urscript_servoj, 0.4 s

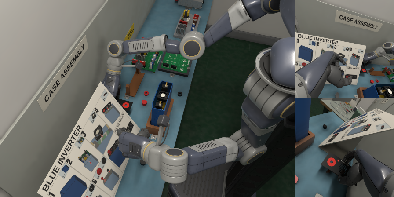R joints -21 52 31 24 14 -72 -94, 566 26 75, 0 0 -100, 0 100 0, 53, tips 15 14 124, 24 82 125, 6 81 126, -10 41 59, -22 41 54. L joints 43 -5 -1 115 55 -86 0, 406 233 251, 20 -74 -65, -96 -26 0, 32, tips 15 -14 124, 15 -79 126, 6 -44 74, -10 -40 66, -22 -39 60. Torso joints 688. Base. Camera 253 622 950, 16 -59 -79, -96 -29 2
servoj([-0.3580, 0.9105, 0.5392, 0.4212, 0.2451, -1.2617, -1.6416]) # right
rq_move(115) # right
set_thumb([0.015, 0.014, 0.124]) # right
set_index([0.024, 0.082, 0.125]) # right
set_middle([0.006, 0.081, 0.126]) # right
set_ring([-0.010, 0.041, 0.059]) # right
set_little([-0.022, 0.041, 0.054]) # right
servoj([0.7546, -0.0814, -0.0171, 2.0104, 0.9547, -1.5095, -0.0049]) # left
rq_move(170) # left
set_thumb([0.015, -0.014, 0.124]) # left
set_index([0.015, -0.079, 0.126]) # left
set_middle([0.006, -0.044, 0.074]) # left
set_ring([-0.010, -0.040, 0.066]) # left
set_little([-0.022, -0.039, 0.060]) # left
set_torso([0.688])
set_base([0.000, 0.000, 0.0000])

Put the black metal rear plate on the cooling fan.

servoj([-0.3882, 0.8715, 0.5474, 0.5274, 0.2494, -1.2983, -1.5929]) # right
rq_move(154) # right
set_thumb([0.015, 0.020, 0.124]) # right
set_index([0.023, 0.079, 0.125]) # right
set_middle([0.006, 0.078, 0.125]) # right
set_little([-0.021, 0.040, 0.055]) # right
servoj([0.7569, -0.0792, -0.0150, 2.0117, 0.9571, -1.5140, -0.0041]) # left
rq_move(169) # left
set_middle([0.006, -0.043, 0.073]) # left
set_little([-0.021, -0.039, 0.059]) # left
